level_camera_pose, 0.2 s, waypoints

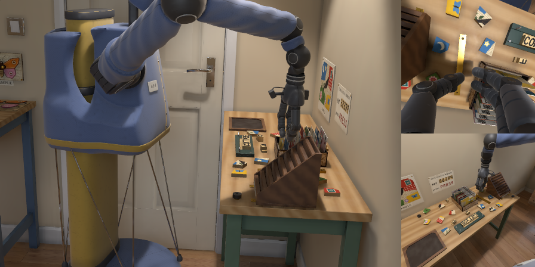R 312 464 1618, -2 100 9, -14 -9 99, 13, tips 0 -19 176, 15 17 178, -15 17 178. Base. Camera 1414, 1 28 96, 100 -3 0
R578616655498600509486491599013t500500500i500500500m500500500 B500500500

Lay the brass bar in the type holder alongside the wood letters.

R580628650499600508487492599014m500501500
